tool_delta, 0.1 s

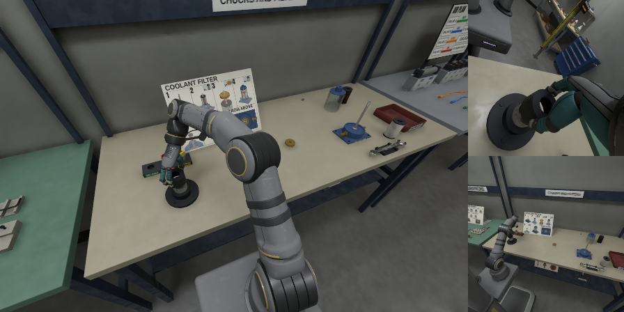R -195 501 400, 0 100 0, -44 0 -90, 52, tips 12 10 104, 20 75 107, 5 73 105. Base. Camera 608, 0 71 70, 100 0 0

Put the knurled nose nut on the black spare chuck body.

R501499506500499500485t501521496i500497500m500483496 B500500500
